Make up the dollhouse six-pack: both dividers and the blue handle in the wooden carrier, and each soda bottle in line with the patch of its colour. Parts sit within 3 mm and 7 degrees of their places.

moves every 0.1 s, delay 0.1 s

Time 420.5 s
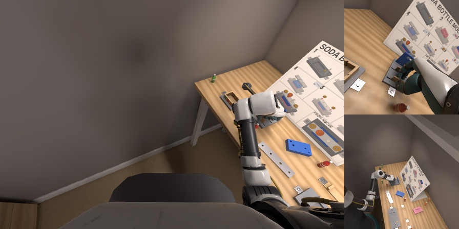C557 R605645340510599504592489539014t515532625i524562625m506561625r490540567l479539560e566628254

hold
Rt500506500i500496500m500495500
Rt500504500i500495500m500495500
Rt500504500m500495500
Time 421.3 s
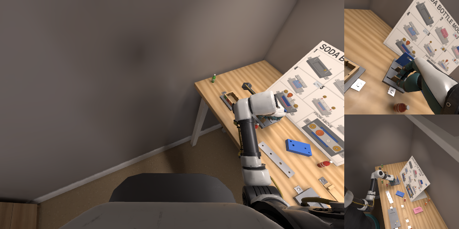C557 R605645340510599504592489539000t515539625i524554626m506554626r490540566l479539560e567628254

Rt501516494i498494497m499493496r500500497l501500497
Rm499492496r500500497
Rr500500497l501501497
Rr500500497
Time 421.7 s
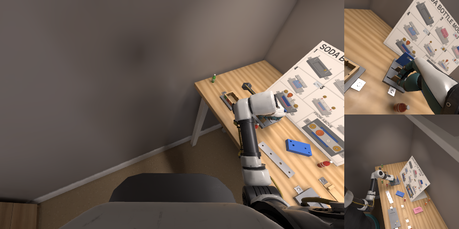C557 R605645340510599504592489539000t515541624i523554625m506554626r490540562l479539557e567628254

Rr500500497l500500498
Rr500500497l500500498
hold
R499494500r499501498l500501498
R499487500500499500500
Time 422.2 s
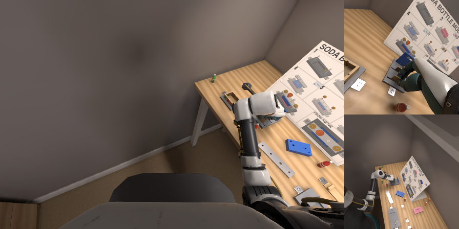C557 R605645340510599504592489539000t515541624i523554625m506554626r491540558l479540553e567628254

R496477503500494500500
R491469507500487500500r500501499l500501499
R485467512500479500500
R483470515500475500500
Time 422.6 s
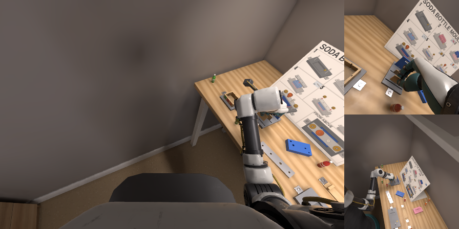C557 R603636342509599505586489549000t515541624i523555625m506554625r490541557l478541552e568627257

R481478516501472500500t501514495r500501499
R481488516501472500500
R482495516500472500500
R482498516500472500500
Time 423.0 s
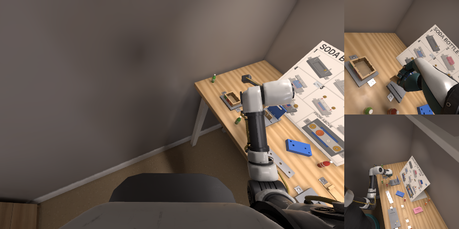C557 R597629348507599508566489574000t515541624i523555625m506554625r490542556l478542551e571626257

R481498517501472500500
R481498516501472500500
R482498516501472500500
R482498516501472500500
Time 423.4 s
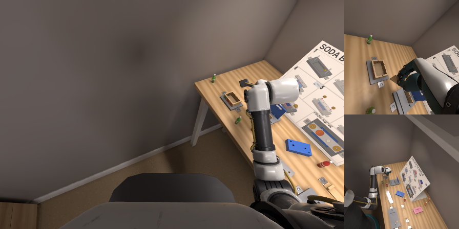C557 R589629355503599510529489595000t515541624i523555625m506554625r490542556l478542551e576624259

R482499517500472501500
R482499517500472501500
R482498517501472500500
R482499516501473500500
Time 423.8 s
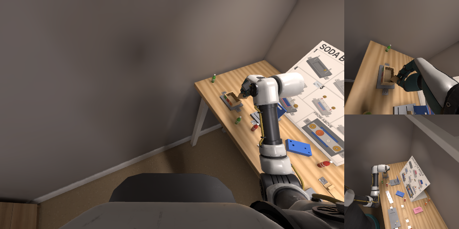C557 R582629362499599511491489599000t515541624i523555625m506554625r490542556l478542551e580620264

R485504515500476500500
R489512514500482500500
R494516512500490500500
R498514510500496500500
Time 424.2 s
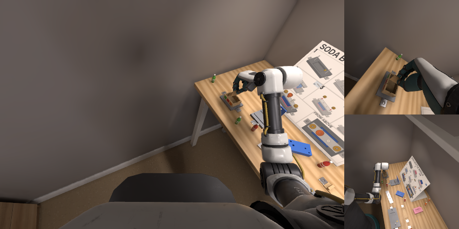C557 R577633368496599510462489592000t515541624i523555625m506554625r490542556l478542551e578618270

R500508506
hold
R500499500501500500500
hold
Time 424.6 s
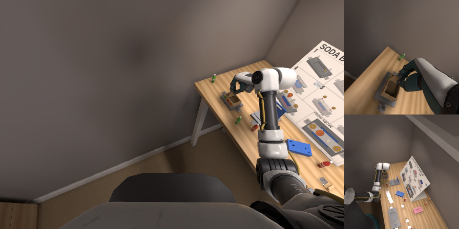C557 R577636371495599510461489591000t515541624i523555625m506554625r490542556l478542551e577618271

R499499499
hold
hold
hold
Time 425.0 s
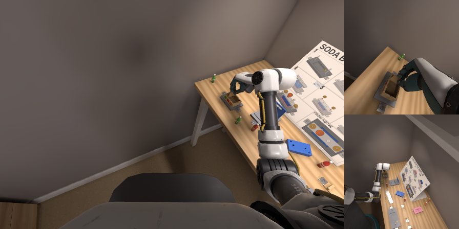C557 R577636371495599511460488591000t515541624i523555625m506554625r490542556l478542551e577618271

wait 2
R499499500501499500500
R499500500503497501500
R500500500
R500500500
R499500500
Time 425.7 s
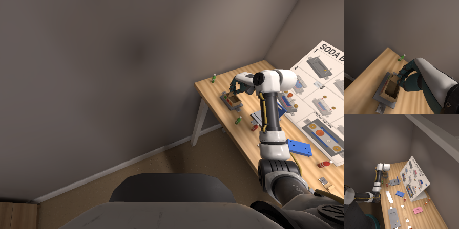C557 R577637371494599513458486590000t515541624i523555625m506554625r490542556l478542551e579618270

R498500500
R499500500
R499500501
hold
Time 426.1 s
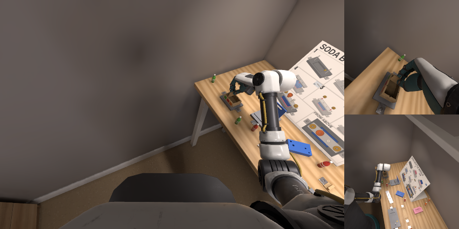C557 R577638372494599513458486590000t515541624i523555625m506554625r490542556l478542551e578618270

R499499500
R499500499
R499500499
R499500499
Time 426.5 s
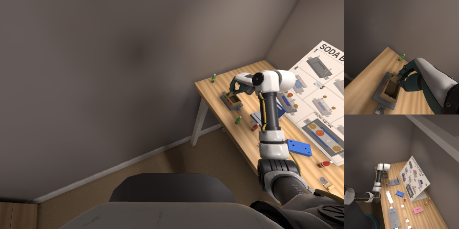C557 R577638372494599513458486590000t515541624i523555625m506554625r490542556l478542551e578618270

R499500499
hold
hold
hold
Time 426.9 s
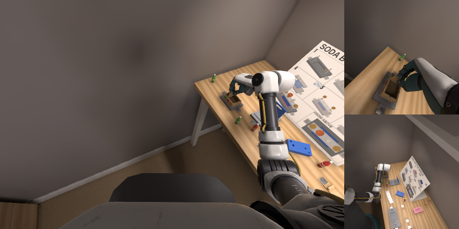C557 R577639372494599513458486590000t515541624i523555625m506554625r490542556l478542551e578618270

R499503499
R499508499
R499512499
R499510499
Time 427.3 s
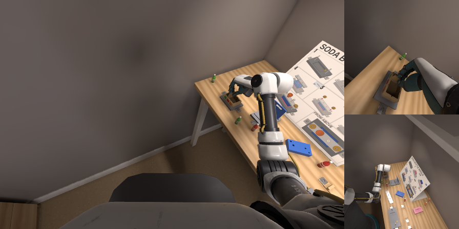C557 R577642372494599513458486590000t515541624i523555625m506554625r490542556l478542551e577618270

R499506498
R499503499
hold
hold
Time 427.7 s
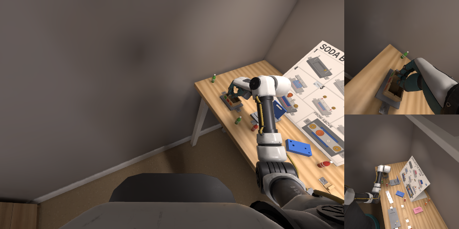C557 R577644372494599513458486590000t515541624i523555625m506554625r490542556l478542551e577619269

hold
R499497499t500510496i500496499m500494497r500501500
Rt500504499i500499500m500498499r500501500
R499497499t500499500i500501500m500501500r500499500
R499497499t500497500i500503500m500503500r500499500
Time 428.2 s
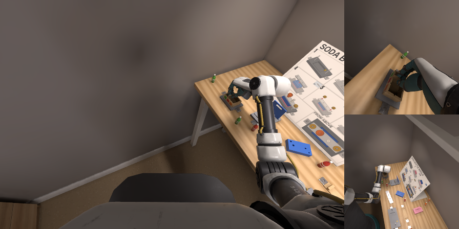C557 R577644372494599513458486590000t515540625i524555626m507554626r490543556l478542551e577619269

Rt500495500i500505500m500505500
R499497499t500493500i500506500m500506500r500499504l501498502
Rt500495500i500503500m500504500l501497503
Rr500499507l500498505
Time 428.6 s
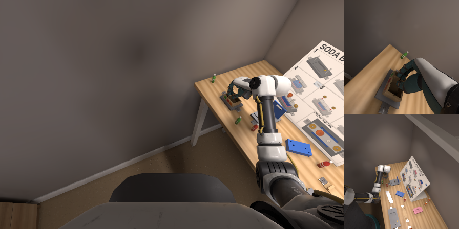C557 R577644372494599513458486590010t515535625i524560625m506559626r490541557l479541552e577619269

hold
R499497499r500500504l500499503
R499489499l501500502
R500478499r500500502
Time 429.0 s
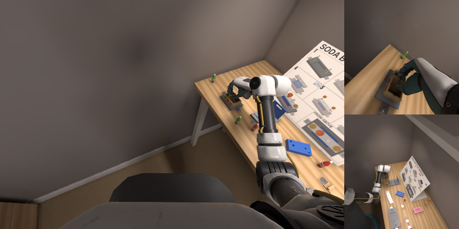C557 R577643372494599513458486590013t515533625i524561625m507561626r490540564l478539557e577619269

R504471494502508499500l500500501
R510471488503517498500l500500501
R514481483504524498500l500500501
R516490482505527498500
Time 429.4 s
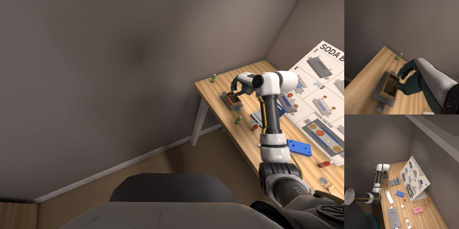C557 R580633369498599516471484594013t515533625i524561625m507561626r490540566l479539559e579620265

R516497481506528498500
R516499481506528498500
R516499482506528498500
R517499483506529498500
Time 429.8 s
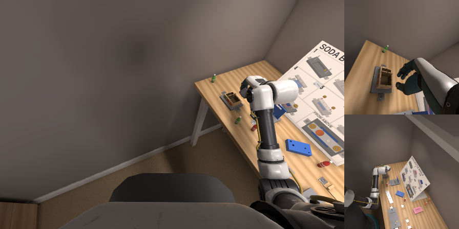C557 R588632362507597523508476597013t515533625i524561625m507561626r490540566l479539559e575625255

R516499483505529498500
R516500483505528498500
R516500483505528497500
R517500483505528497500
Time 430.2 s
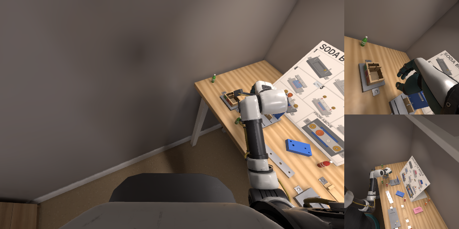C557 R594632357517595525539470587013t515533625i524561625m507561626r490540566l479539559e569628251

R517500483505529498500
R517500483505529498500
R517500483504528498500
R516500484504527498500
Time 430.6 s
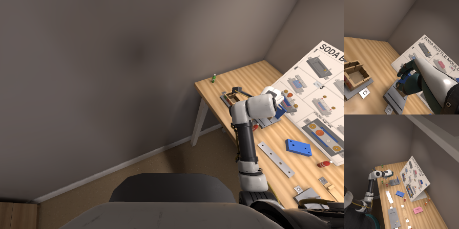C557 R603632349531592523570462560013t515533625i524561625m507561626r490540566l479539559e562630251

R517507487504523498500
R518514491503516498500
R516516494501508499500
R512511497
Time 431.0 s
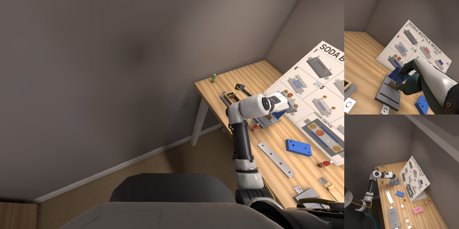C557 R609635344538591518582458538013t515533625i524561625m507561626r490540566l479539559e562630252

R507505499
R503501499
hold
R499499500
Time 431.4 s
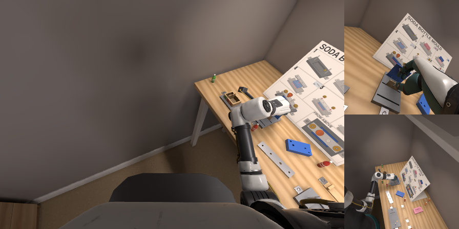C557 R613639344539591517583458536013t515533625i524561625m507561626r490540566l479539559e565630250

hold
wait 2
R500506500
R501514500
R500516500
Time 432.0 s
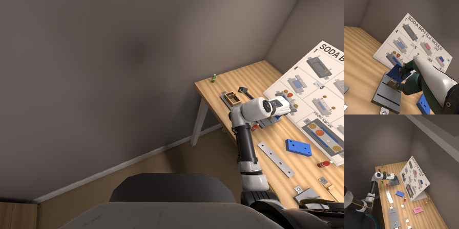C557 R613640344539591517583458536013t515533625i524561625m507561626r490540566l479539559e565630250

R499511500
R499505500
hold
hold
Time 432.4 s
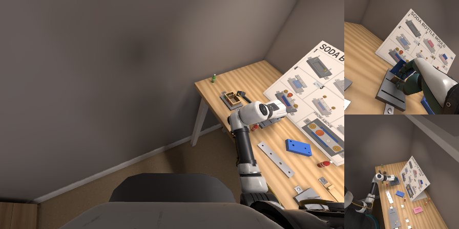C557 R614645344539591517583458536013t515533625i524561625m507561626r490540566l479539559e564630249

Rt500505500i500495500m500494500
hold
Rt500506500i500495500m500494500
Rt500505500i500495500m500494500
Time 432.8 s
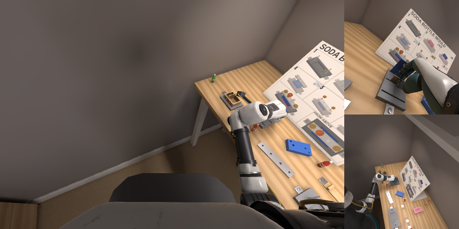C557 R614645344539591517583458536004t515537625i524556626m507556626r490540566l479539559e564630249

Rt500502500i500495500
Rt500504498i500498499m500498498
Rt501510496i499497498m499497497r500500498l500501499
Rt502516494i498496497m499495496r500500497l501500497
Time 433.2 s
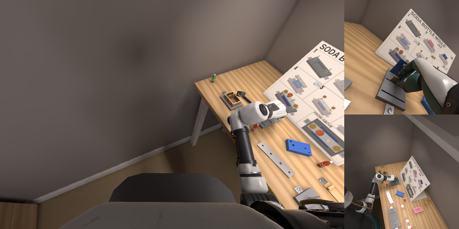C557 R614645344539591517583458536000t515538624i524554625m507554625r490540566l479539559e565630249

Ri498495498m499493497l501501497
Rr500500497
R499494500i499494498r500500497l500500498
R499487500l500500498
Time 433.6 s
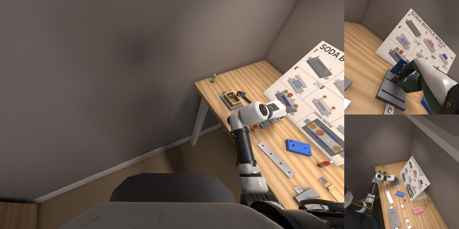C557 R614645344539591517583458536000t515539624i523554625m506553625r491540562l479540556e565630249

R495477502499495500500r499500497l500500498
R489469505497487501500
R484465508496479501500t501513496r500501497l500501498
R481466509495475502500
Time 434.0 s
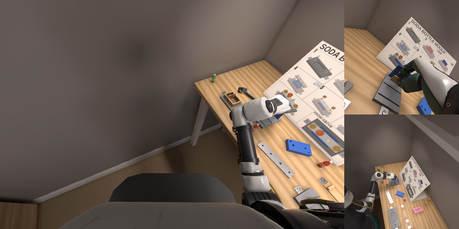C557 R611636345536591519579460546000t515540624i523554625m506553625r490540559l479540553e566629250

R479473510494473502500
R479481511494473502500r500501498l500501499
R479490511494472502500
R479495511495472502500
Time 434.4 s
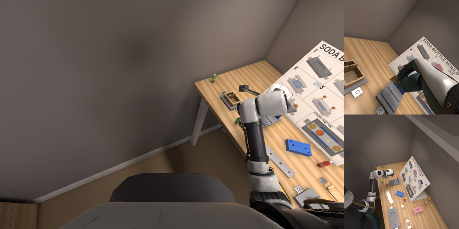C557 R602627350524594523555467577000t515540624i523554625m506553626r490542556l478541551e573627250

R478497511495472503500t500513495m500493496r499501499
R478498511494473503500
R479498511494473503500
R479498511494473503500
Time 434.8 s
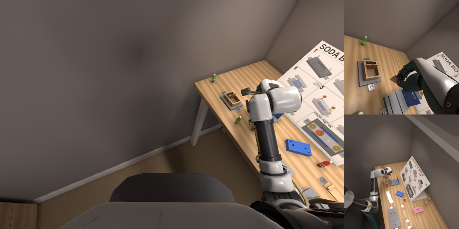C557 R595627354514596522527474593000t515541624i523554625m507553625r490543556l478542551e578625250

R479498512495473503500
R479498512495472502500
R479500512494472502500
R479501512494473503500
